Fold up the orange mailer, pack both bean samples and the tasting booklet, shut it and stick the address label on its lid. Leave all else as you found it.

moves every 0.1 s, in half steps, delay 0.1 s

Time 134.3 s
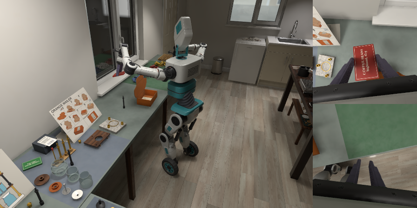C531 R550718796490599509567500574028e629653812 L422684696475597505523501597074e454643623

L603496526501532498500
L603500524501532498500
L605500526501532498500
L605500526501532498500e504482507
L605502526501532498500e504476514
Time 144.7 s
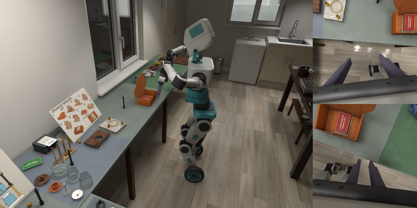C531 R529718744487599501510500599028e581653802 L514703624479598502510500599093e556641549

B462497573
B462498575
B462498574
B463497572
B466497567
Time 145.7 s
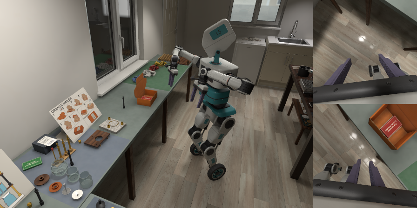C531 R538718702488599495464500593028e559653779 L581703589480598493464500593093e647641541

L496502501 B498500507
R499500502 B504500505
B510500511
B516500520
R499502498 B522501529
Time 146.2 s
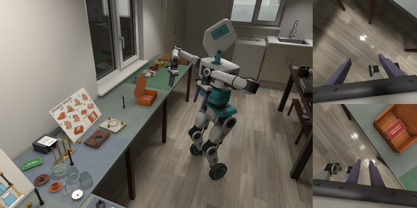C531 R537718698488599494459500591028e555653776 L585703586481598491459500591093e653641541

B528501536
R499500498 L501500498 B533501543
R499500498 B538502549
B543503555
B548503561
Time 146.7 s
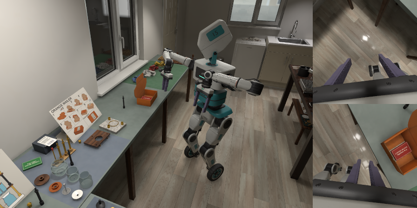C531 R518718670489599493445500583028e518653746 L584703568483598488445500583093e660641534

B551503566
B554503570
B557504574
R501500498 B560504577
B562504579
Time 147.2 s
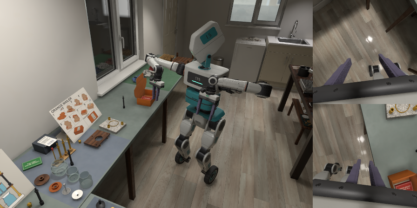C531 R500718626491599490426500568028e485653704 L588703543486598485427500568093e668641528

B563505580
L502500499 B563505581
B563505581
B563505580
B561504579
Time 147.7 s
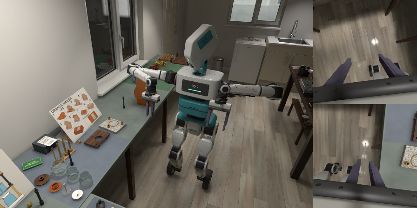C531 R493718564495599488409500542028e454653634 L602703512491598481409500542093e683641523

B559504577
B557504574
B555504570
B551503565
L499500502 B547502560
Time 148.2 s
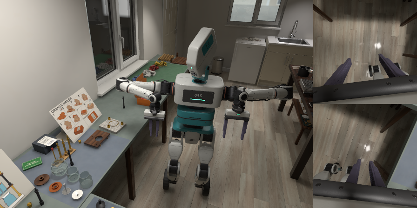C531 R503718507498599487401500514028e446653563 L623703488497598479401500514093e697641523

B542502555
B538502549
L500500500 B533501542
B527501535
B522501528
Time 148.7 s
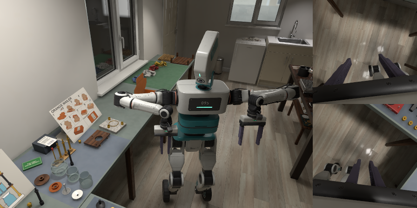C531 R520718470501599487400500494028e453653513 L641703476501598479400500494093e707641525

R499498504 B516500520
L500500500 B510500512
hold
L498498501 B503500494
B506500483
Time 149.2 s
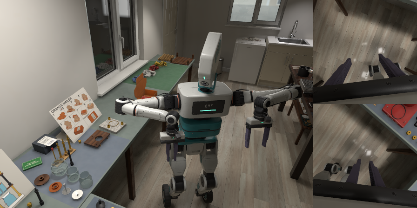C531 R527718459502599487401500487028e457653498 L647703473503598479401500487093e710641524

L499500498 B511499471
R497502497 L499502496 B516499459
B520499449
B523499440
R499500502 L498500499 B526499433
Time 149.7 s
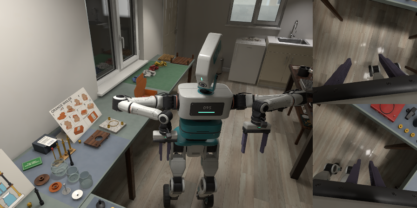C531 R515718460500599487400500500028e451653507 L636703458500598479400500500093e705641502

L498500499500502500500 B527498429
B528498426
B529498424
B528498425
B527498429
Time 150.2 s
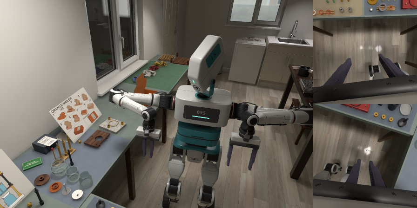C531 R491718467496599487404500527028e442653530 L607703431494598480404500528093e685641455

B525498434
R500500500 B522499441
B519499450
B515500460
B511500471
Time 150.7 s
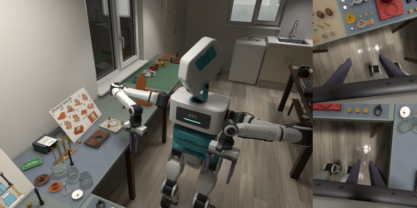C531 R472718477494599488413500549028e440653551 L576703415490598482414500550093e658641420

L502500501 B507500483
R502500499 L504500501
hold
hold
L500498500500498500500
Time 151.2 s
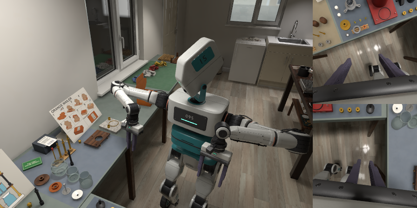C531 R468718480493599489416500554028e440653555 L569703413489598483417500555093e650641412

hold
hold
hold
hold
B502500495
B504500488
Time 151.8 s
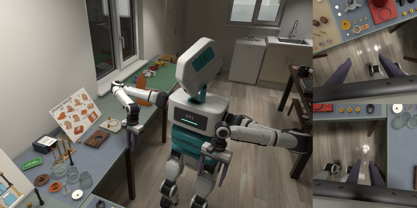C531 R468718481493599489416500555028e440653556 L568703413489598483416500555093e649641412

B507500480
L498500499 B510500472
B512499465
B514499459
R499500502 B517499452
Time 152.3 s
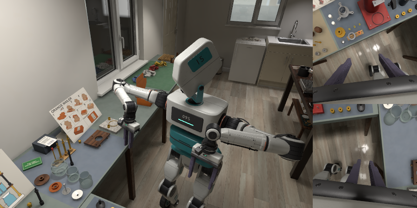C531 R462718487492599490422500563028e441653563 L554703410487598484422500563093e638641402

R499500502 B519499446
B521499440
L498500501 B522499436
B524499431
B525498427
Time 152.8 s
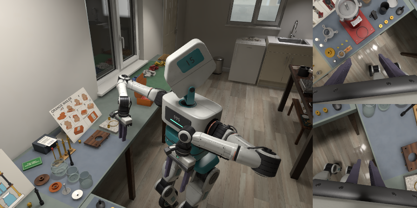C531 R450718504489599492438500579028e446653582 L523703408484598487438500579093e604641383

B526498424
R499500502 B527498422
B528498420
B528498418
B528498418
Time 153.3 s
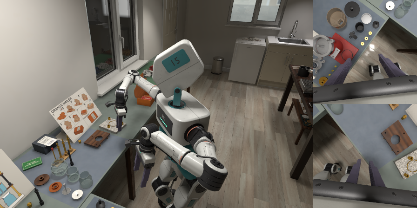C531 R441718530487599495464500593028e460654606 L481703416481598493464500593093e553641369

B528498419
B528498420
B528498421
B527498424
B525498427
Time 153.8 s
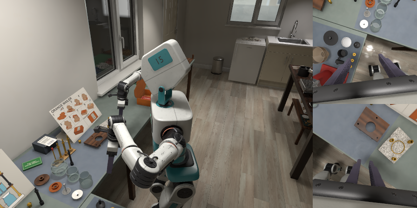C531 R440718559487599499495500600028e482654624 L444703438480598499495500600093e496641370

B524498431
B522499435
B520499440
B519499446
B517499452
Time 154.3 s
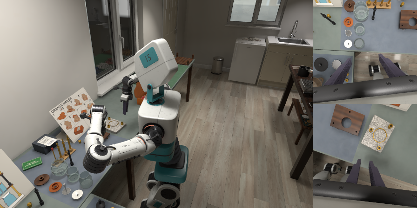C531 R446718581487599503520500598028e504654634 L419703463480598504520500598093e452641385

B515500458
L501500498 B512500465
R499500498 B509500472
B507500480
B505500487
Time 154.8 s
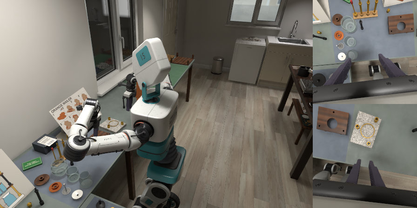C531 R451718592487599504533500594028e517653637 L408703479481598507533500594093e428641399

L501500498
B500500499
B500500499
B501500496
B502500494
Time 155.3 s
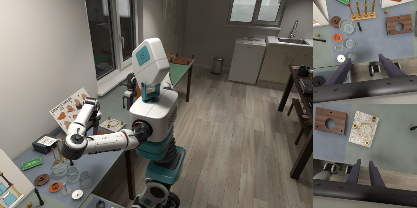C531 R452718594488599505535500594028e519653638 L407703481481598507535500594093e425641401

B503500493
B503500492
B503500491
B504500490
B504500489
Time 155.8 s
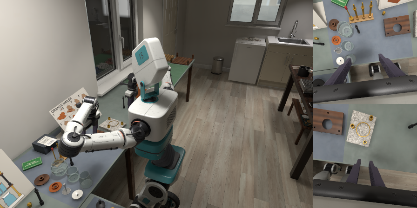C531 R453718596488599505538500593028e521653638 L405703485481598508538500592093e420641404

B504500487
B505500486
R500500500 B505500485
B505500485
B506500484
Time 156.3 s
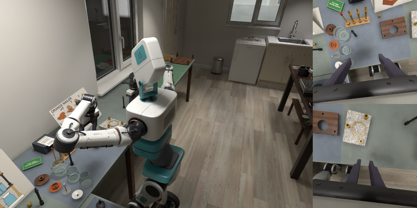C531 R456718601488599506543500590028e527653638 L402703493481598509543500590093e412641412

B506500484
B506500483
B506499483
B506499483
B506500483
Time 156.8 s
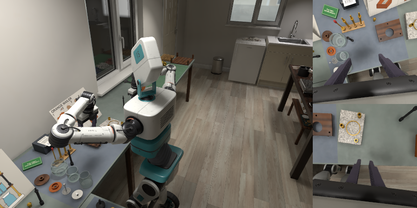C531 R459718605488599506548500587028e532653638 L399703500482598510549500587093e405641418

B506500482
B506500483
B506500484
B505500484
B505500484
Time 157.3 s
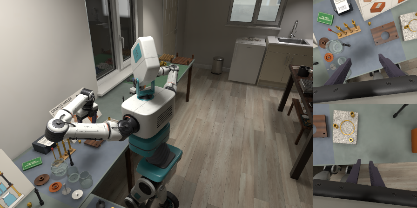C531 R463718610489599507554500584028e538653638 L396703509483598511554500584093e397641427

B505500485
B505500487
B504500488
B504500488
B504500489
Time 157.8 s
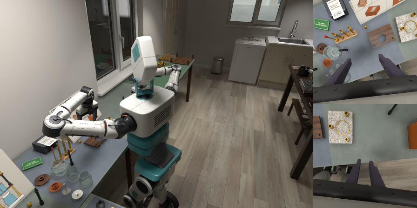C531 R467718613489599508558500581028e543653638 L394703516483598512559500581093e390641434

B503500491
B503500493
B502500494
B502500495
B501500496
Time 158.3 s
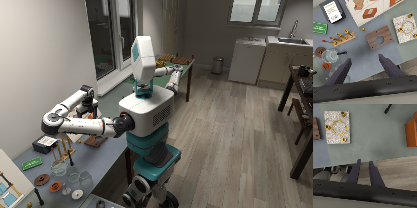C531 R469718615489599508561500579028e546653637 L393703520484598513561500579093e386641439

hold
hold
hold
hold
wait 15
L459504490499484502500
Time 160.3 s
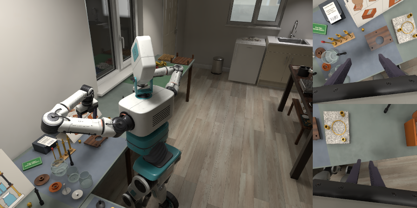C531 R469718615490599508561500579028e546653637 L393703521484598513561500579093e386641440

L421510479501470504500
L407512475501464502500
L407512475499464504500
L407510475499464504500
L407510475501464504500e502506494
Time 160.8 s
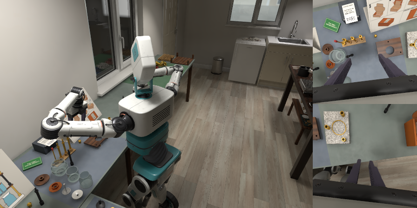C531 R469718615489599508561500579028e546653637 L372705515479597507537501593093e386647435

L407510475500464506500
L407510475500464506500
L407512475498464506500
L407510475500464506500
L409510476500464506500
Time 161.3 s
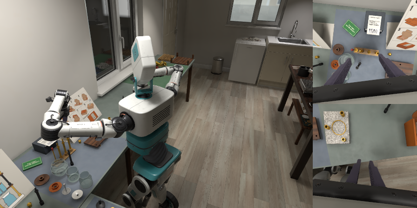C531 R469718615489599508561500579028e546653637 L346708508474597499503502600093e384648437

L409510476500464506500
L407510477500466506500e489494532
L407510477501466504500
L409510476500464506500
L413514477500464506500
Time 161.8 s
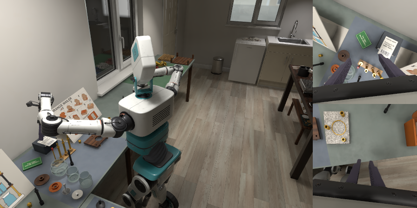C531 R469718615489599508561500579028e546653637 L321711500473596489468501595093e381648447

L420520481500466506500
L430532484500468506500
L441554487499478504500
L451576490499488502500
L468594495
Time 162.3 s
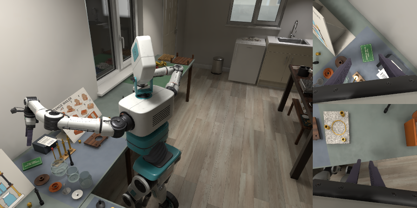C531 R469718615489599508561500579028e546653637 L302722495474595481444501583093e377655461

L482602497
L490604499
L492596500
L496560501
hold
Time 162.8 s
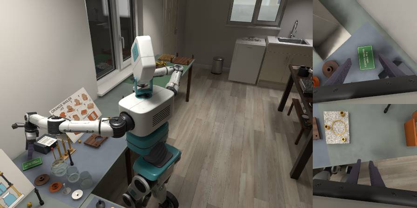C531 R469718615489599508561500579028e546653637 L298746493474595481443501582093e375665465

hold
L500498500
L498506499
L495530496
L493556496
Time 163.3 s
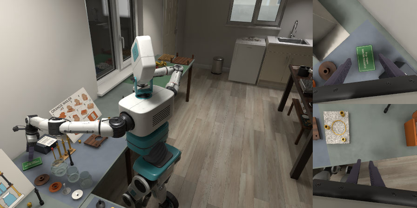C531 R469718615489599508561500579028e546653637 L297749493474595481443500582093e375667465

L493564496
L495558496
L498550499
L500542500
L500524500
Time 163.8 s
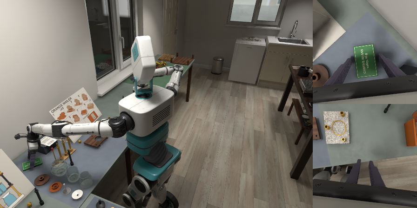C531 R469718615489599508561500579028e546653637 L296764492474595481443501582093e376676470

hold
L500506500500500500495
hold
hold
L501506498500500500495
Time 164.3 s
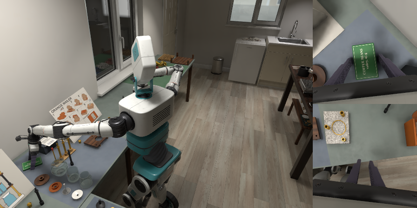C531 R469718615489599508561500579028e546653637 L296767493473595482443500582088e376678471

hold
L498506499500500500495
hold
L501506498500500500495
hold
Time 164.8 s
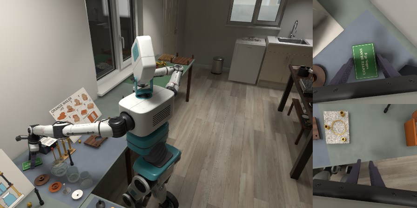C531 R469718615489599508561500579028e546653637 L296767493473595482443500582079e376678471

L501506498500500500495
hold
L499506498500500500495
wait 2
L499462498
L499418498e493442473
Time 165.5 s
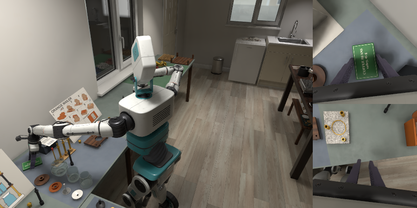C531 R469718615489599508561500579028e546653637 L296766493473595481443500582074e376678471

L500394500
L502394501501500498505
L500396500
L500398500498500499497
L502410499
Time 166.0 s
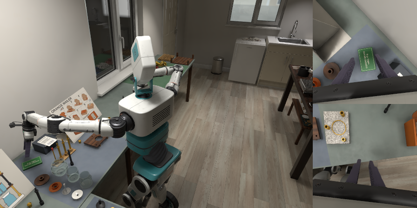C531 R469718615490599508561500579028e546653637 L296738493473595482443499582070e376663464

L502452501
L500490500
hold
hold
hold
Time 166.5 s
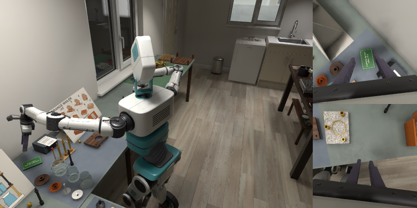C531 R469718615490599508561500579028e546653637 L296729493473594481443500582067e376658463

L499536502500498500510
L497572503499498502519
L497588503499498502500
L497584503499498502529
L497584503499498502500
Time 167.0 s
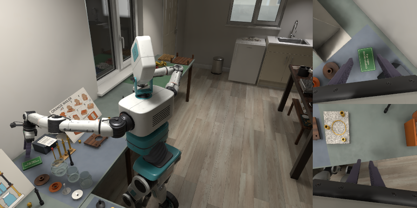C531 R469718615490599508561500579028e546653637 L296744493473594480442500581092e375663465

L497582503
L499568502
L500552500
L499546502
L499544502
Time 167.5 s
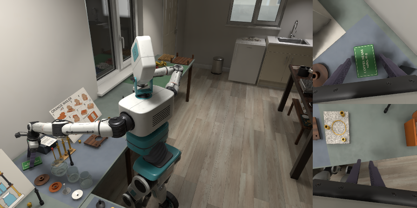C531 R469718615489599508561500579028e546653637 L295764494472594480441500581096e376676472

L500526500
hold
L501506498498498499495
hold
hold
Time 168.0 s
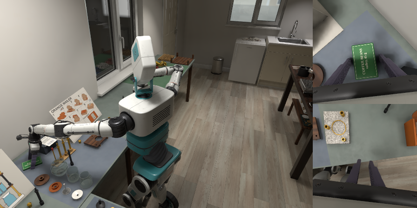C531 R469718615489599508561500579028e546653637 L295767494472594480441500581096e376678474

hold
L501506498500500500495
L499506498500500500495
hold
L499506498500500500495
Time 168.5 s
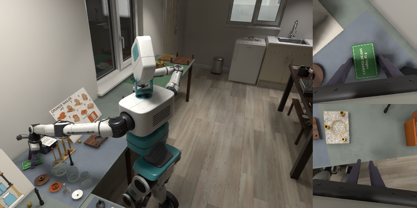C531 R469718615489599508561500579028e546653637 L295767494472594480441500581087e376678474

hold
L498506499500500500495
hold
L499506498500500500495
hold
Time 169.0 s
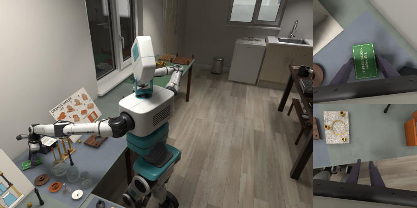C531 R469718615489599508561500579028e546653637 L295767494472594480441500581075e376678474

L501506498500500500495
hold
hold
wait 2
L498484499
L498456499
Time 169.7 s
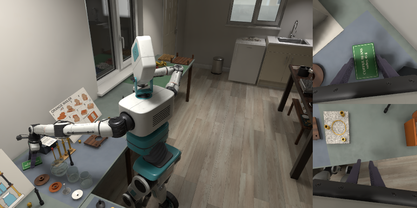C531 R469718615489599508561500579028e546653637 L295767494472594480441500581074e376678474

L499422498
L502400501
L502390501
L500390500
L500392500
